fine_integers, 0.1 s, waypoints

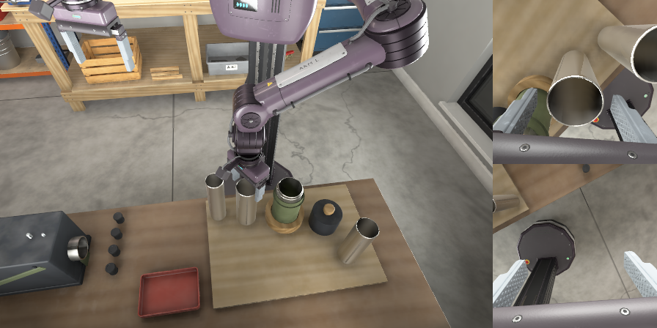R 407 -294 497, 0 0 -100, 0 -100 0, 110. L 458 48 192, 0 0 -100, -57 -82 0, 84. Base. Camera 901 136 860, -61 -13 -78, -22 97 2
40672,-29413,49700,-31404,6,20,11000,45830,4793,19204,29930,-9444,32,8365,0,0,0

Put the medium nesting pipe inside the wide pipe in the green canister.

40730,-29405,49683,-31414,7,5,11000,45814,4751,19249,29959,-9377,72,4865,-3,0,1
